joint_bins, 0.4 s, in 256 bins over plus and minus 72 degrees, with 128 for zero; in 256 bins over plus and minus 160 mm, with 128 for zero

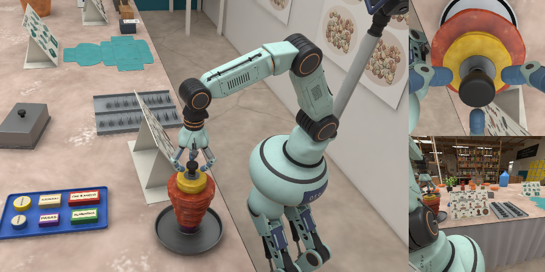R joints 99 28 81 10 73 51, -74 -540 285, 1 1 -100, -89 -45 -1, 56, tips 0 -36 137, 32 18 137, -31 18 137. Torso joints 238. Base. Camera 695 -1119 1060, -64 52 -56, 59 80 6

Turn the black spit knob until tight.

129 126 118 127 140 129 100 128 128 128 128 128 128 128 128 128 128 128 128 128
